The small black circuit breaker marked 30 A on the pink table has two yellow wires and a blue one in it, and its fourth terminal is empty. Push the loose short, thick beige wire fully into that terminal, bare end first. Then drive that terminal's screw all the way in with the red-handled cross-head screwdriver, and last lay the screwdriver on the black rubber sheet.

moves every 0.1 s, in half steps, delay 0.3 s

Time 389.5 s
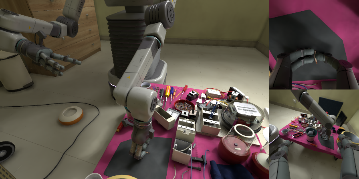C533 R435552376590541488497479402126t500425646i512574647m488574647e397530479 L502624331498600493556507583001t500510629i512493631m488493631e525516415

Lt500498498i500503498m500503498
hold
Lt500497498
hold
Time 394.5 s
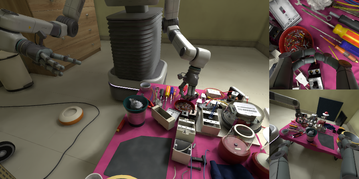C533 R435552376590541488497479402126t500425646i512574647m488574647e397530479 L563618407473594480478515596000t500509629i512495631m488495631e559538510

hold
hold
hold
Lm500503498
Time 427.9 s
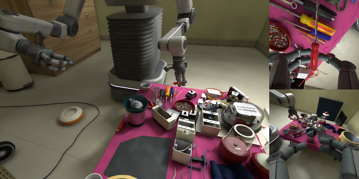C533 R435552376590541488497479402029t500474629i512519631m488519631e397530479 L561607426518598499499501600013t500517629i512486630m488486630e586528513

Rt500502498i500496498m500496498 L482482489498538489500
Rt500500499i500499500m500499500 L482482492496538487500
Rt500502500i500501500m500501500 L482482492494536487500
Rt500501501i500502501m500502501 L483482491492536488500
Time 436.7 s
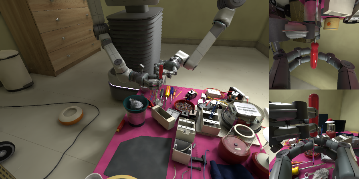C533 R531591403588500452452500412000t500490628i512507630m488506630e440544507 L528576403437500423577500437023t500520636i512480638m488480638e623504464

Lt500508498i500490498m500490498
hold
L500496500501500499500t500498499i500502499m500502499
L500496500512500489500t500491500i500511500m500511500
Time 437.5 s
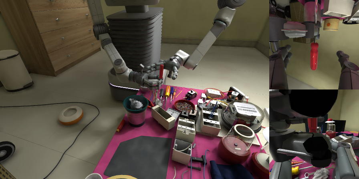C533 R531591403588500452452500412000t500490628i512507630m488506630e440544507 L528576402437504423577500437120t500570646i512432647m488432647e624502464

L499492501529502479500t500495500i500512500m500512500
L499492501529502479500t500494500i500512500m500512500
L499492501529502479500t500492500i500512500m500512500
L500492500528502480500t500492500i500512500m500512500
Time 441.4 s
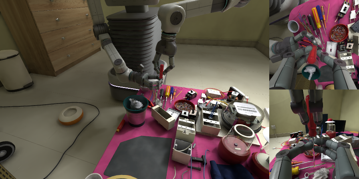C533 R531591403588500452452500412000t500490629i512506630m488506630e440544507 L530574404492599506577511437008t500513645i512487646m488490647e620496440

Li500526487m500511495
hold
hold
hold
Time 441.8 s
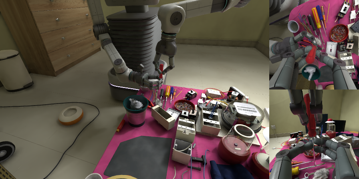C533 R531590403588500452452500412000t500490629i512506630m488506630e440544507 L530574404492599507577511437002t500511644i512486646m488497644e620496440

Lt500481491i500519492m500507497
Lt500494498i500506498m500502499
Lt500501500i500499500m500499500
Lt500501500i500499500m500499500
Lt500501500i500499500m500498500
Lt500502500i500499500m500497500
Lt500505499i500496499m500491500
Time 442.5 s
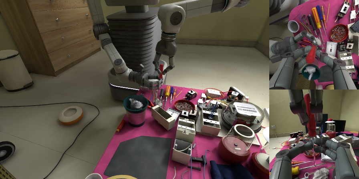C533 R531591403588500452452500412000t500490629i512506630m488506630e440544507 L530574404492599506577511437004t500512645i512485647m488496644e620496440

Lt500506500i500496499m500486501
Li500496499m500485502
Lt500502501i500499500
Li500502500m500497501
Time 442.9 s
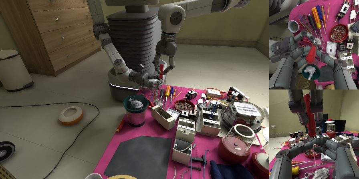C533 R531591403588500452452500412000t500490629i512506630m488506630e440544507 L530574404492599506577511437010t500515645i512482647m488493644e620496440

Lm500501501
hold
hold
hold
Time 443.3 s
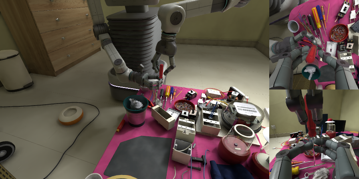C533 R531591403588500452452500412000t500490629i512506630m488506630e440544507 L530574404492599506577511437022t500519645i512480646m488480646e620496440

L501498504
L503498506
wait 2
Lt500497500i500502500m500503500
Lt500495500i500504500m500505500
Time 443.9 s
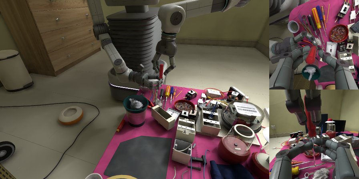C533 R531591403588500452452500412000t500490629i512506630m488506630e440544507 L530574404492599506577511437021t500519645i512481646m488481647e620495440

Lt500495500m500505500
Lt500495500i500504500m500505500
Lt500495500i500504500m500506500
Lt500500499i500504501m500501500
Lt500498499i500501500m500502499
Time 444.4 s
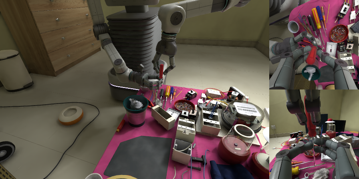C533 R531591403588500452452500412000t500490629i512506630m488506630e440544507 L530574404492599506577511437013t500515645i512484646m488485647e620495440

Lt500487495i500507497m500510496
Lt500476489i500515493m500518492
Lt500471483i500521489m500524488
Lt500473484
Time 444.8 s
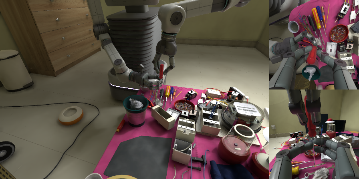C533 R531591403588500452452500412000t500490629i512506630m488506630e440544507 L530574404492599506577511437011t500515646i512487647m488486647e620495440

Lt500478488i500517492m500521490
Lt500482491i500515493m500516493
hold
Ri500495497 Lt500482491
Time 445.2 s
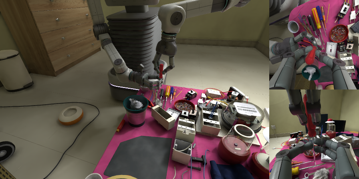C533 R531590403588500452452500412000t500490629i512506630m488506630e440544507 L530574404492599506577511437004t500510644i512488646m488488646e620495440

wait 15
Lt500486494i500512495m500513495
Lt500489495i500509496m500510496
Lt500484492i500514494m500514494
Lt500482491i500515493m500516493
Li500516493
hold
Lm500516493
hold
hold
Ri500496498m500494496
hold
hold
Rt500504498i500497499m500497498
Rt500501500i500499500m500499500
Rt500499500i500501500m500501500
Rt500498500i500502500m500502500
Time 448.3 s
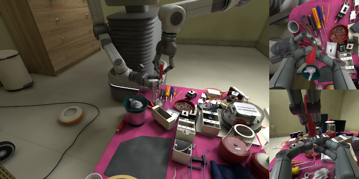C533 R531591403588500452452500412000t500490629i512506630m488506630e440544507 L530574404492599506577511437005t500511645i512488646m488488646e620495440

Rt500498499i500502499
Rt500498500i500503500m500503500
Rt500492500i500509500m500509500
Rt500492500i500510500m500510500
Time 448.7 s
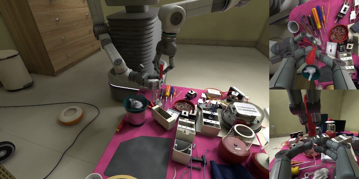C533 R531591403588500452452500412003t500488630i512507630m488508630e440544507 L530574404492599506577511437005t500511645i512488646m488488646e620495440

Rt500495500i500508500
Rt500499500
hold
hold
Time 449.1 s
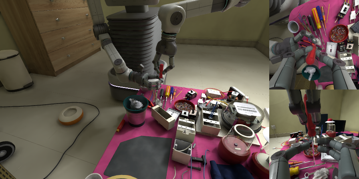C533 R531591403588500452452500412019t500480629i512516630m488516630e440544507 L530574404492599506577511437005t500511645i512488646m488488646e620495440

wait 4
R497496503
R490496507
R477496513
R465496521
R451494529 L503496503500498500500
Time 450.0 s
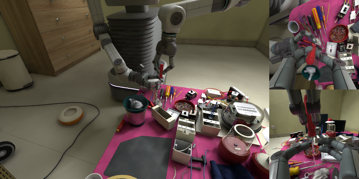C533 R531591403588500452452500412021t500480629i512518630m488519630e440544507 L530574404492599506577511437005t500511645i512488646m488488646e620495440

R438490535 L508494503500494500500
R423482540e441504551 L517492506500486500500
R417474546e432500556 L528492510501476499500
R416468547e432494559 L538492512501468499500
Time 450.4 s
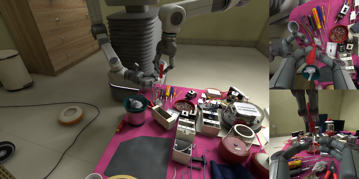C533 R523590408588501452452500412021t500480629i512518630m488519630e435545513 L530574404491599506577511437005t500511645i512488646m488488646e621495440

R413462550e432486562 L545490510500462500500
R420460546e439482555 L546488512500462500500
R425464542e445482550 L548488513501462499500
R442472534e460484536 L549488512503462500500
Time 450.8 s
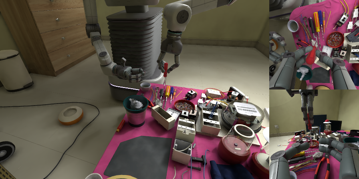C533 R505585417587501452452500413021t500480629i512518630m488519630e422545525 L537573406491599505588511453005t500511645i512488646m488488646e625487442

R458480522e473490524 L550490514501462501500
R477484513e487494512 L550490514500462500500
Re496498501 L548496513500462500500
L548498513500462500500
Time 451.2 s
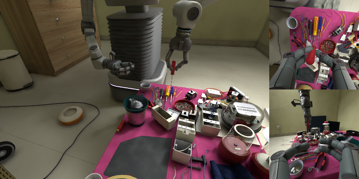C533 R491579425588501452452500412021t500480629i512518630m488519630e410541537 L547571408489599504597511479005t500511645i512488646m488488646e629470443

R500498500 L550500514503462500500
L548502513503462500500
L548502511500462500500
L545504513500462500500
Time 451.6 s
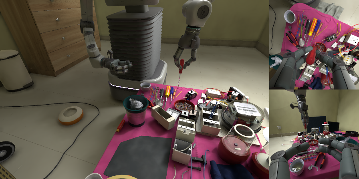C533 R490578426588500452452500412021t500480629i512518630m488519630e408540538 L557571411489599501599511506005t500511645i512488646m488488646e629451442

L541508512500462500500
L534516510501462499500
L524522508501466499500
L517526506500470500500
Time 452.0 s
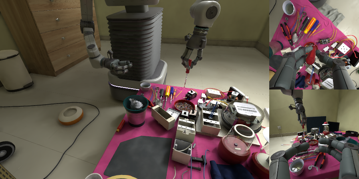C533 R490578426588500452452500412021t500480629i512518630m488519630e408540538 L567572413489599499594511534005t500511645i512488646m488488646e628441444

L510520505500478500500
L503510503500468500500
L498502504500434500500
L497498506499406499500
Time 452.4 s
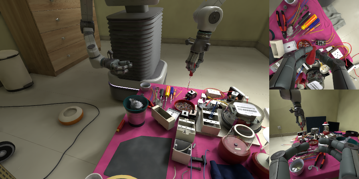C533 R490578426588500452452500412021t500480629i512518630m488519630e408540538 L572578414489599497583511555005t500511645i512488646m488488646e629442445

L496496504499394499500t500481491i500517492m500517493
L494496503500396500500t500478488i500520490m500519491
L494496503500392500500t500476487i500522489m500521490
L494496503500390500500t500475485i500522488m500522489
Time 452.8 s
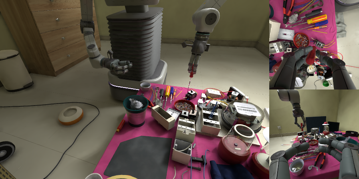C533 R490578426588500452452500412021t500480629i512518630m488519630e408540538 L571579414493599492547510588005t500511645i512488646m488488646e630446447

L496496501500392500500
L497496500500392500500
L496498501500392500500
L496498498499392499500
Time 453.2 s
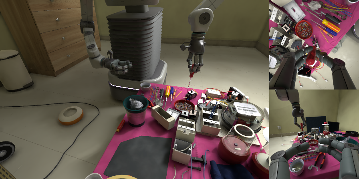C533 R490578426588500452452500412021t500480629i512518630m488519630e408540538 L571579414500599489473510596004t500510645i512489645m488489646e631450448

L496496498499394499500
L497496497499412499500
L497496500500454500500
L500496500t500477487i500520489m500520490
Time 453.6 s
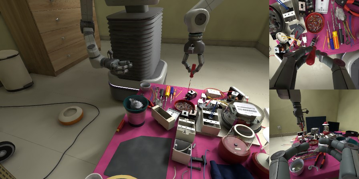C533 R490578426588500452452500412021t500480629i512518630m488519630e408540538 L570579414508599492414511550004t500510645i512489645m488489646e631456447

Lt500482491i500516492m500516493
Lt500483492i500516493m500515493
hold
hold
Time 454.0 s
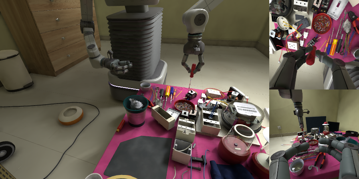C533 R490578426588500452452500412021t500480629i512518630m488519630e408540538 L570579414510599495403511522004t500510645i512489645m488489646e631458446

L499498501501500499500
L500500500507500499500
L500502500507500499500
L499504501504500499500
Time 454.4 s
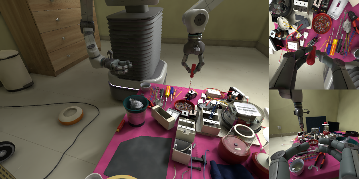C533 R490578426588500452452500412021t500480629i512518630m488519630e408540538 L570579414510599495403511522005t500511645i512489645m488489646e631458446

L499506501
L499508501
L500508503
L500506503
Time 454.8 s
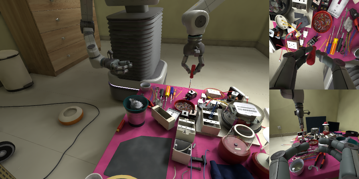C533 R490578426588500452452500412021t500480629i512518630m488519630e408540538 L570580414511599499403511522005t500511645i512489645m488489646e631460446

L500504500
hold
L499500501
hold
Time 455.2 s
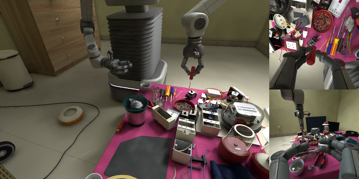C533 R490578426588500452452500412021t500480629i512518630m488519630e408540538 L570582414511599499403511522005t500511645i512489645m488489646e631462445

L501500501
L500496500
L500496503
hold
hold
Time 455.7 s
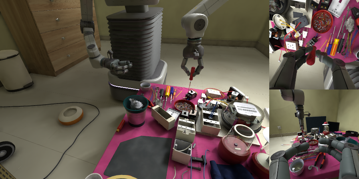C533 R490578426588500452452500412021t500480629i512518630m488519630e408540538 L570583414511599499403511522005t500511645i512489645m488489646e631463445

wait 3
L500496500
L500494500
L500492500
L497492503
L496496504
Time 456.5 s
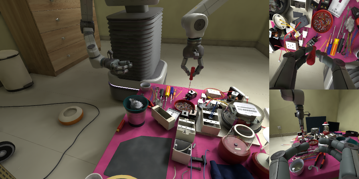C533 R490578426588500452452500412021t500480629i512518630m488519630e408540538 L570583414511599499403511522005t500511645i512489645m488489646e631463445

hold
L499500501
hold
L500500503
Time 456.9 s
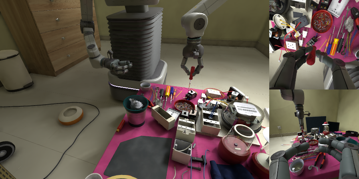C533 R490578426588500452452500412021t500480629i512518630m488519630e408540538 L569582414511599499403511522005t500511645i512489645m488489646e631462445

hold
hold
hold
hold
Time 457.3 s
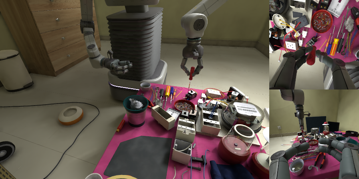C533 R490578426588500452452500412021t500480629i512518630m488519630e408540538 L569583414511599499403511522005t500511645i512489645m488489646e631463445

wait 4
L500502500
L500506500
Lt500481490m500516493
L501506504500506500500t500478488i500518491m500518492
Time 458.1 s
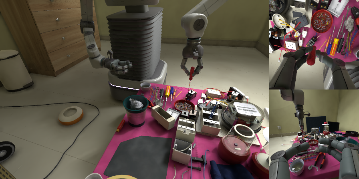C533 R490578426588500452452500412021t500480629i512518630m488519630e408540538 L569583414511599499403511522005t500511645i512489645m488489646e631463445

L504506504501536501500t500475486i500520490m500520490
L505504506501570501500t500475485i500521489m500521489
L505504509500588500500m500521490
L507504507500592500500t500475486
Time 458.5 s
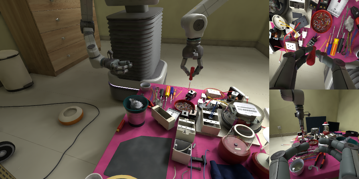C533 R490578426588500452452500412021t500480629i512518630m488519630e408540538 L569583414511599499404511526004t500510645i512489645m488489646e631463445

L505504506500594500500
L507504505500594500500
L505506506500592500500
L507506505500592500500
